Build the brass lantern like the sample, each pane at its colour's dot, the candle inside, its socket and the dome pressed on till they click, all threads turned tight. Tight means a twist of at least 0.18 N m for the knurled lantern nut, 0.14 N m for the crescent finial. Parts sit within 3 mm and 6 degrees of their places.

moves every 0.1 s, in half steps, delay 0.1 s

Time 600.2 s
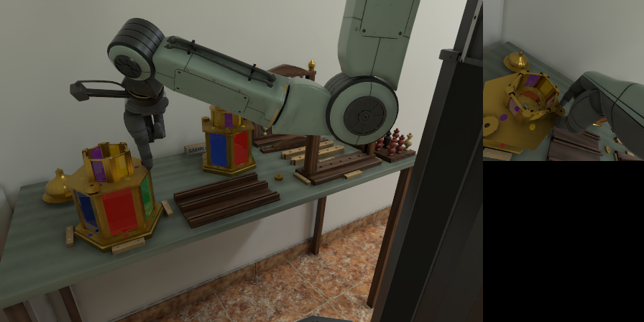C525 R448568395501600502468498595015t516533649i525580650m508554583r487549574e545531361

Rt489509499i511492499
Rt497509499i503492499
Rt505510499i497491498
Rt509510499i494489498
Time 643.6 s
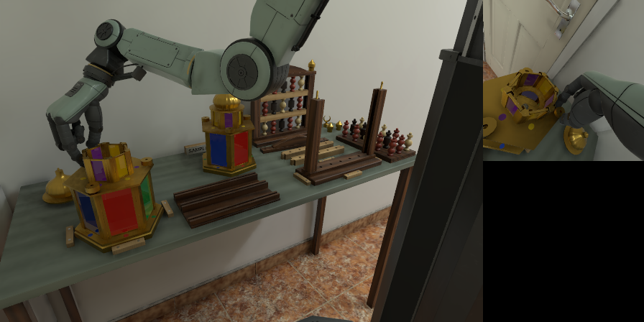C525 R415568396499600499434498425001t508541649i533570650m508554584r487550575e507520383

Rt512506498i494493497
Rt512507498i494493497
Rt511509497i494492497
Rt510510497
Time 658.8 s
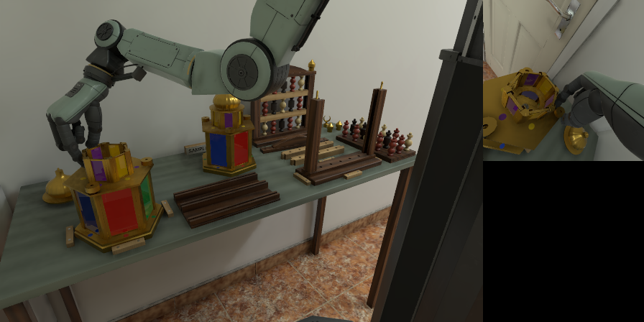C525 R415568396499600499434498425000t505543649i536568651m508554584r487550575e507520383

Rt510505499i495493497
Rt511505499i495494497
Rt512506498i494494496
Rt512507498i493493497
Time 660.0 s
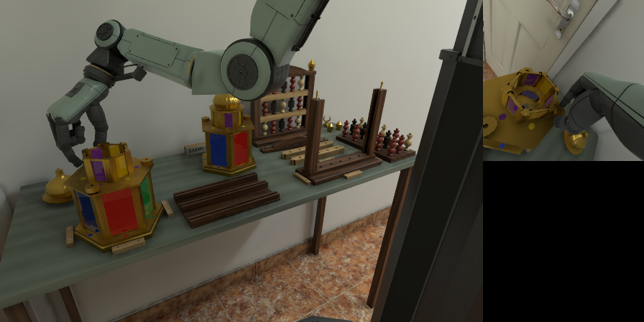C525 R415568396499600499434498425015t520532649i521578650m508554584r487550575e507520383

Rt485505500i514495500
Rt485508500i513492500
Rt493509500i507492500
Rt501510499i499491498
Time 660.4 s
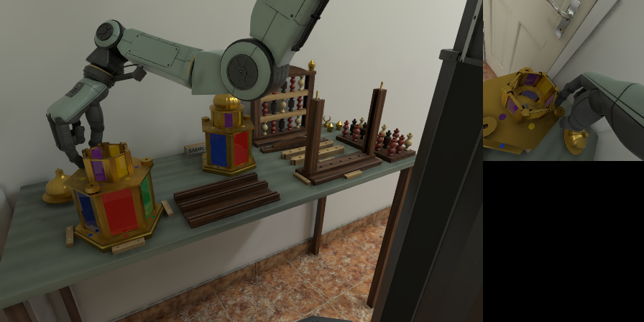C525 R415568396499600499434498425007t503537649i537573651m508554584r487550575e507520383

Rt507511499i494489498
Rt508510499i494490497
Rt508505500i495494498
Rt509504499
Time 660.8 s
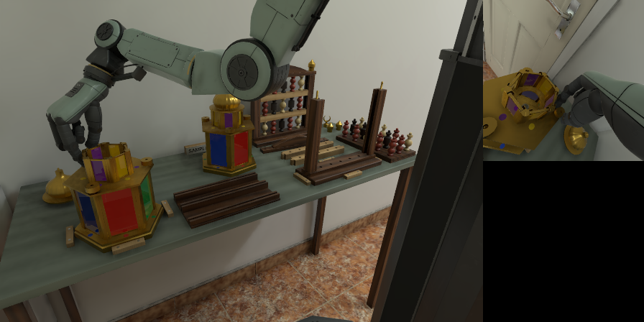C525 R415568396499600499434498425000t505543649i535567650m508554584r487550575e507520383

Rt510504499i495495498
Rt511505498i495494497
Rt511506498i493494497
Rt511507498i493493497
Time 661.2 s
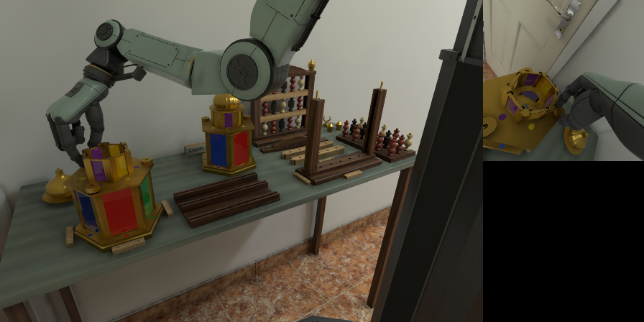C525 R415568396499600499434498425004t510539649i531571651m508554584r487550575e507520383

Rt511508498i494492497
Rt510509497i496491497
Rt509510497i498491497
Rt503498500i498503500
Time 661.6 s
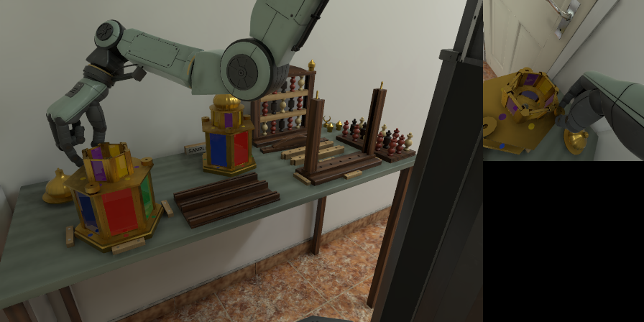C525 R415568396499600499434498425009t518536649i522574651m508554584r487550575e507520383

Rt502496500i500505500
Rt499496500i501505500
Rt493499500i507502500
Rt487503500i513497500
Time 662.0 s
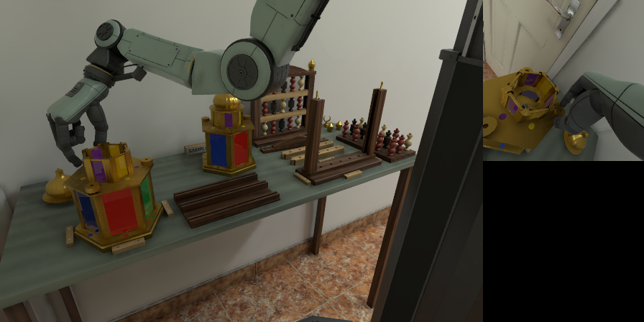C525 R415568396499600499434498425015t519532649i522578650m508554584r487550575e507520383

Rt485508500i515493500
Rt490509499i510492499
Rt498509499i502491499
Rt505510499i495490498
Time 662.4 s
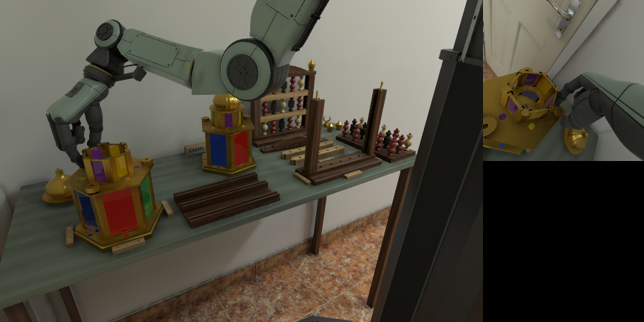C525 R415568396499600499434498425004t503540649i538571650m508554584r487550575e507520383

Rt508510499i493489497
Rt509506500i495493498
Ri496493498
Rt509505499i495494497
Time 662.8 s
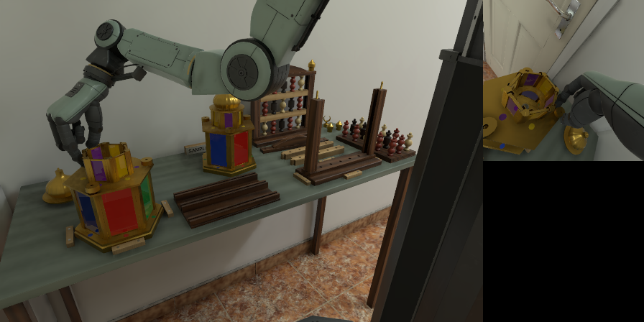C525 R415568396499600499434498425000t506542649i535568650m508554584r487550575e507520383

Rt510505498i494494497
Rt512505498i494494497
Rt513506498i494493497
Rt513508498i494492497
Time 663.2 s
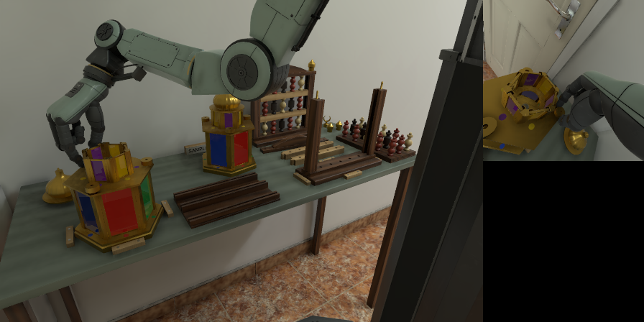C525 R415568396499600499434498425006t510538648i529572651m508554584r487550575e507520383

Rt511509498i494491497
Rt509510497
Rt503499500i497501500
Rt501496500i499504500
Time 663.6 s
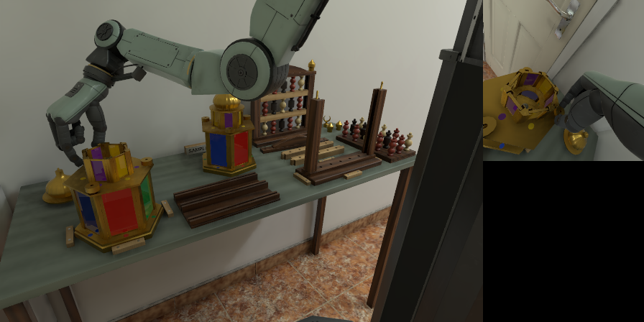C525 R414568397499600499434498425009t520536649i521574651m508554584r487550575e507520383

Rt500495500i500504500
Rt496497500i505502500
Rt489501500i511499500
Rt485506500i515495500
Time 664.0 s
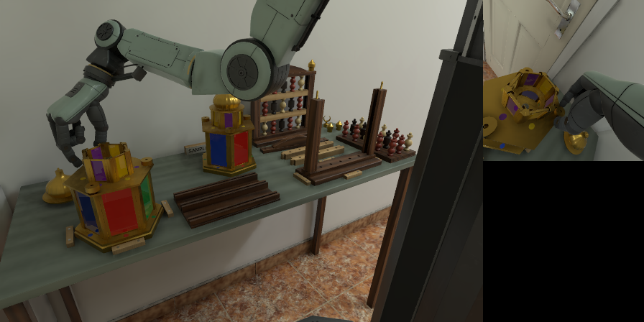C525 R415568396499600499434498425015t517531649i524578651m508554584r487550575e507520383

Rt486509499i512493499
Rt494509499i505492499
Rt503510499i498491498
Rt508510499i494489498
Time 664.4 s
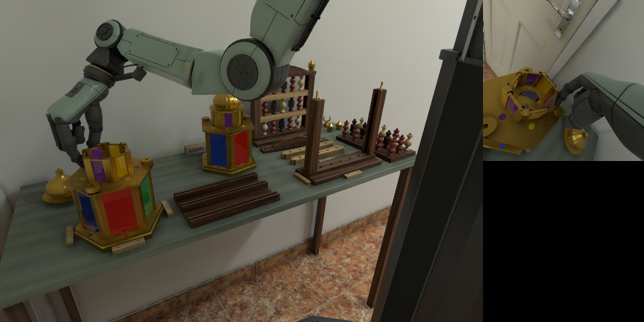C525 R415568396499600499434498425002t503541648i537570650m508554584r487550575e507520383

Rt510506500
Ri496494498
Rt509504500i495494498
Rt509505499i494494497
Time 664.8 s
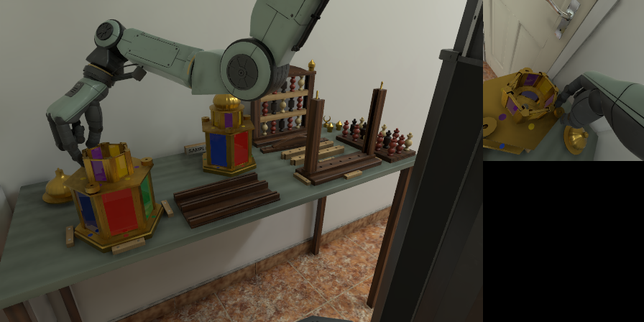C525 R415568396499600499434498425000t507542649i534568650m508554584r487550575e507520383

Rt511505498i494494497
Rt511506498i494494497
Rt512507498i494493497
Rt511508497i494492497
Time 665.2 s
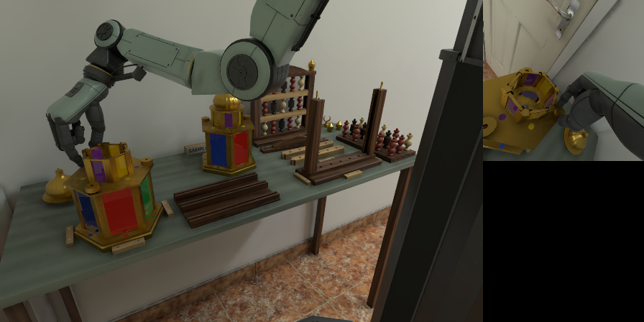C525 R415568396499600499434498425006t512538649i528572651m508554584r487550575e507520383

Rt510509497i496491497
Rt505499500i497501500
Rt503497500i499503500
Rt501496500i499505500
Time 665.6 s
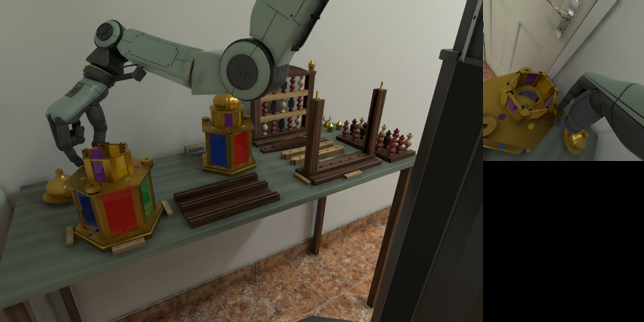C525 R415568396499600499434498425010t519535649i521575651m508554584r487550575e507520383

Rt498497500i502504500
Rt491500500i508501500
Rt486504500i514496500
Rt485508500i514492500
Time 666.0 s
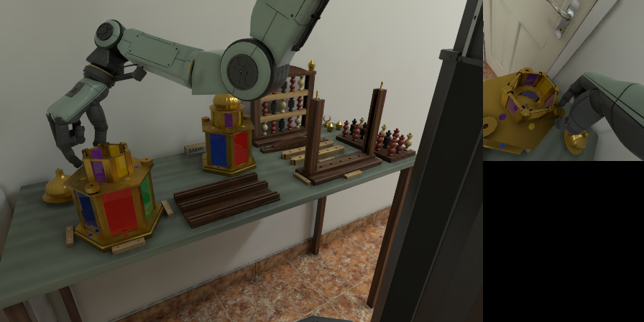C525 R415568396499600499434498425015t514532649i527578651m508554584r487550575e507520383

Rt491509500i508492500
Rt500509500i501491499
Rt507510499i495490498
Rt509510499i494490497
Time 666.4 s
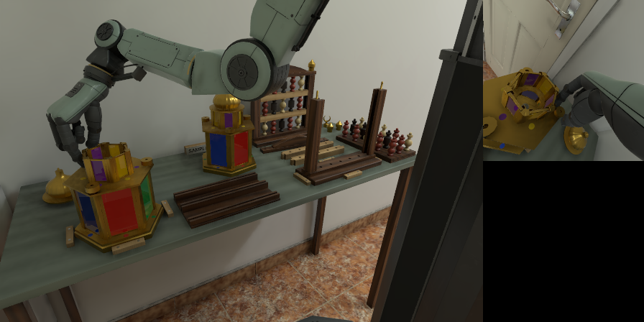C525 R415568396499600499434498425000t504542649i537568650m508554584r487550575e507520383

Rt508505500i495493498
Rt509505499i496494497
Rt510505499i495494497
Rt511505498i494494497
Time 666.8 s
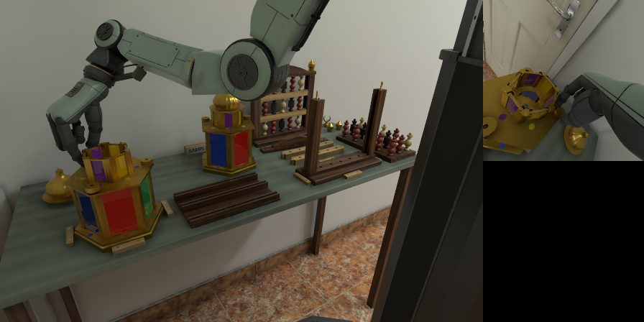C525 R415568396499600499434498425000t507542649i534569650m508554584r487550575e507520383

Rt511505498i493494497
Rt512506498i493493497
Rt512508498i494492497
Rt511510497i495491497
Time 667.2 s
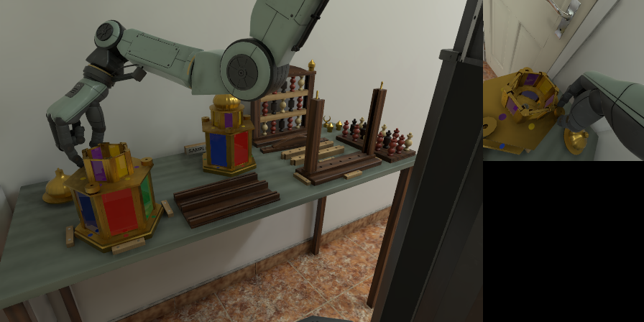C525 R415568396499600499434498425008t513537649i526573651m508554584r487550575e507520383

hold
Rt504499500i498502500
Rt502496500i500505500
Rt500496500i501504500
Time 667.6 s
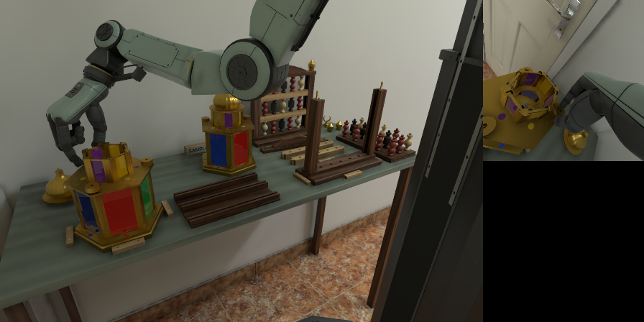C525 R414568397499600499434498425011t519535649i521575651m508554584r487550575e507520383

Rt495498500i506502500
Rt488502500i512498500
Rt485507500i515494500
Rt489509499i511492499
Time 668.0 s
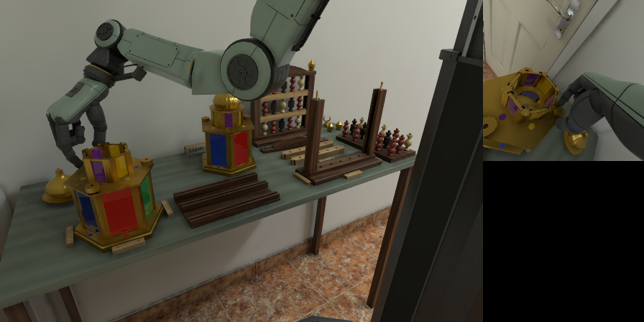C525 R415568396499600499434498425014t511533649i530577651m508554584r487550575e507520383

Rt496509499i503492499
R500500500t504510499i497490498
Rt508510499i494489498
Rt509506500i495492498
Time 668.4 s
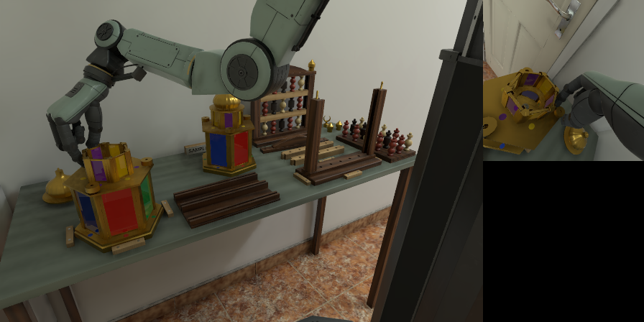C525 R415568396499600499434498425000t505543648i536568650m508554584r487550575e507520383

Rt509505500i495493498
Rt510505499i495493497
Rt510505499i494494497
Rt511506498i493494496
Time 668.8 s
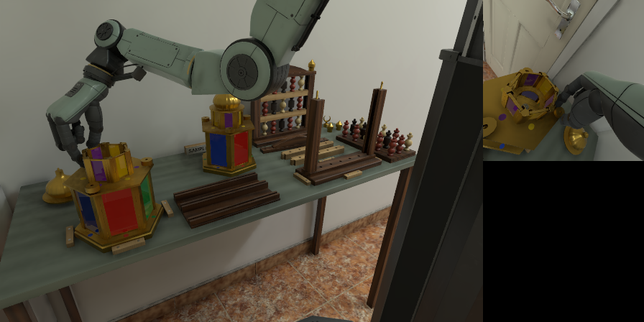C525 R415568396499600499434498425002t507541649i533570651m508554584r487550575e507520383

Rt512506498i493493497
Rt512507498i494492497
Rt512508497i495491497
Ri496491497
